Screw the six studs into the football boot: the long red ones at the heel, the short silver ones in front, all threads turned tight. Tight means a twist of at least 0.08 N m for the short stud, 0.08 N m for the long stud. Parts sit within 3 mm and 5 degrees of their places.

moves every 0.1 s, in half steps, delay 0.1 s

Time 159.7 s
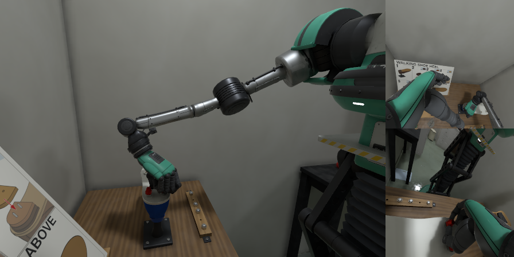C514 R478581375499600502592502462006t518532605i518562607m507544573r490540565l479539559e530509401 L490460305486568572585471543096t515512623i521394624m504394625r487393622l472396602e557491253

R497500504501604502500t500506498i501492497m500500497r500500497l501500497
R498500505501616502500m500500497e574550607
R500500504499618503500m500500497r500500497
R500502504498616501500m500500497r500501497l500500498
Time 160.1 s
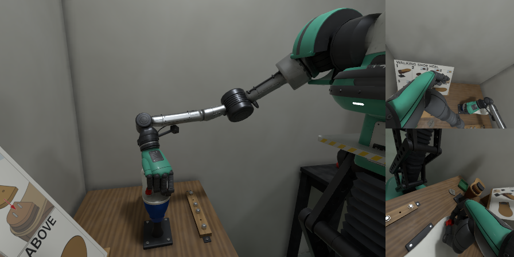C514 R478581375499600503545503411005t518533606i518561607m507544569r490540561l479539555e541519419 L490460306486568572585471543096t515512623i521394624m504394625r487393622l472396602e557491253

R503502505498616501500
R503502505501616502500m500500497r500501498l500501498
R504502503499610503500e578530530
R504500503499594503500
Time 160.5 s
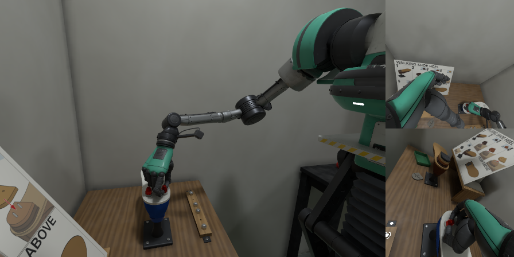C514 R478581375500600503462503408004t518533606i518561608m507544566r490541558l479540553e558524435 L490460306486568572585471543096t515512623i521394624m504394625r487393622l472396602e557491253

R503500501498576501500t500505498i501493497m500501498r500501499l500501499e548534489
R503500501500546500500t500502499i500497498m500500499l500500499
Rt500499500i500501500m500500501r500500501l500500501
R502500499500482500500r500499501l500499501
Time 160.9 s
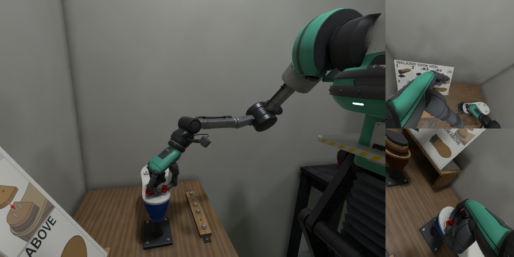C514 R478580376500600501419500441005t518533606i518561608m507545563r490541557l478541552e569531434 L490460306486568572585471543096t515512623i521394624m504394625r487393622l472396602e557491253

R499500498500454500500t500498500i500502500
R499502498502426499500t500497500i500502500
R499502498502404499500t500495501i500504499
R497500499499394498500t500497500
